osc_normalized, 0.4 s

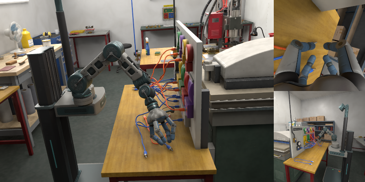R 557 -411 857, 33 -64 -69, -41 -76 51, 40, tips 0 -30 158, 30 0 158, 0 29 157, -30 0 158. Base. Camera 522 -1462 1522, -8 93 -36, 100 6 -7

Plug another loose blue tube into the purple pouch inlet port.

[0.055, 0.008, -0.145, 0.000, 0.000, 0.000, 0.49, 0.000, 0.000, 0.000, 0.000, 0.000, 0.000, 0.000, 0.000, 0.000, 0.000, 0.000, 0.000, 0.000, 0.000, 0.000]
